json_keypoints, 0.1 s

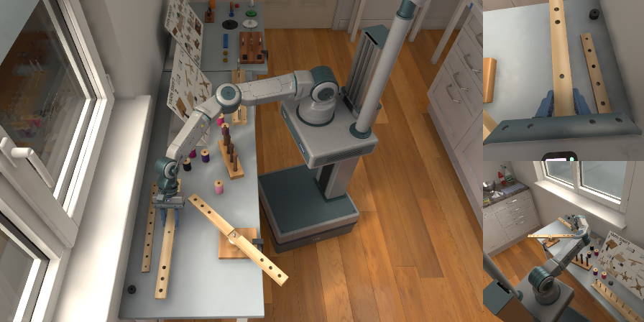R 760 277 812, 16 51 -84, 95 -31 0, 36. Base. Camera 701 989 2065, -18 -58 -79, -96 29 0
{"arm": {"points": [739.9, 215.8, 912.6, 733.2, 286.0, 811.6, 786.1, 268.8, 811.5]}, "base": [0.0, 0.0, 0.000]}

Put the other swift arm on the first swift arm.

{"arm": {"points": [724.3, 226.2, 957.8, 739.3, 290.9, 857.3, 757.9, 283.4, 857.3]}}
